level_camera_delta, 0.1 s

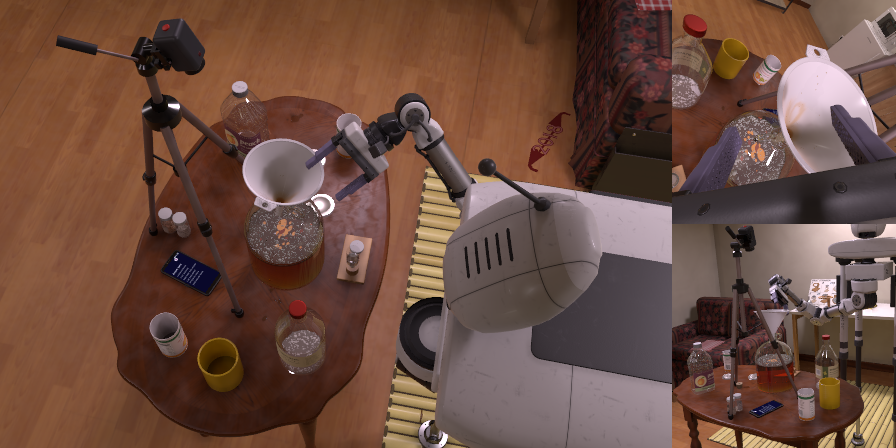R -17 1250 843, -78 50 -39, -62 -71 32, 89. Base. Camera 1639, 0 86 51, 100 0 0

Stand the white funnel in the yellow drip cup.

R485510491500500501460 B500500500
